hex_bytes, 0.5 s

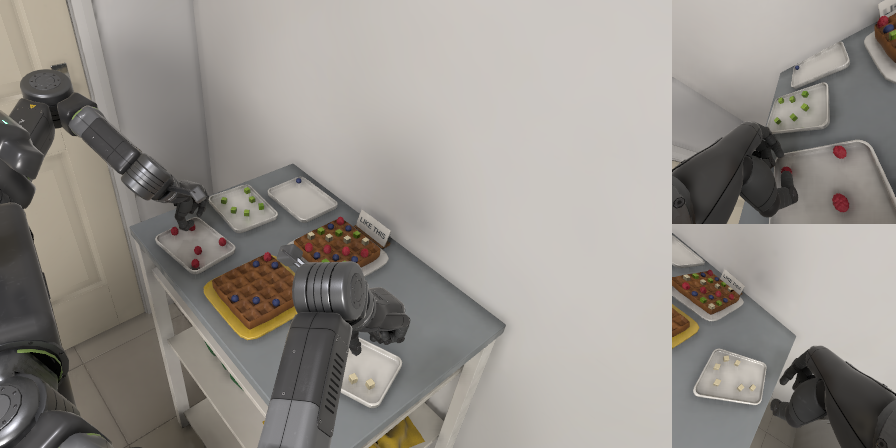R 87 654 516, -1 100 0, 74 0 67, 12, tips 15 27 125, 15 66 126, 6 44 74, -10 40 66, -22 39 60. L -280 792 949, 2 100 3, -34 4 -94, 11, tips 18 -28 106, 17 -65 108, 6 -44 74, -10 -40 66, -22 -39 59. Base. Camera 827, 4 63 77, 100 -6 0

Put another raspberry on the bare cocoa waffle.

7FF802802800800800DF18008008008008008008008008008008008008008008007B17E7849800800800E27800800800800800800800800800800800800800800800800800800
